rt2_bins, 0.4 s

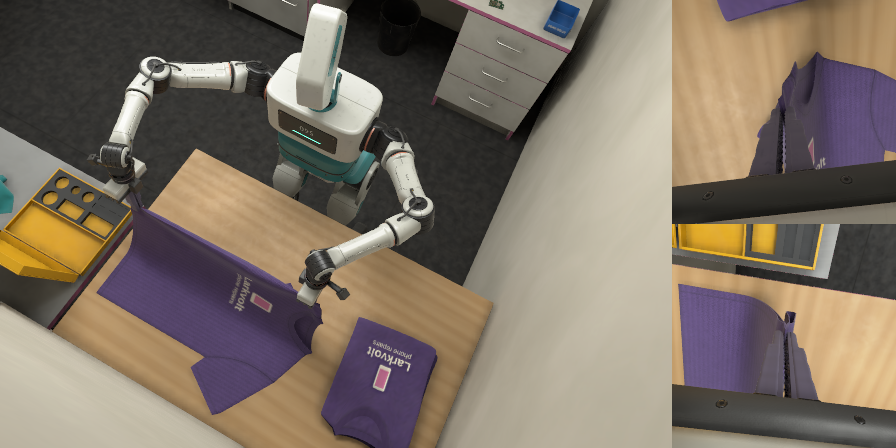R 566 -360 995, 9 0 -100, -100 -1 -9, 3. L 563 258 996, 9 0 -100, 100 0 9, 5. Base. Camera 941 413 2456, -39 -13 -91, -47 88 8

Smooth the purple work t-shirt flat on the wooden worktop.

0 155 128 157 128 117 128 255 155 129 157 128 116 128 242 128 128 128
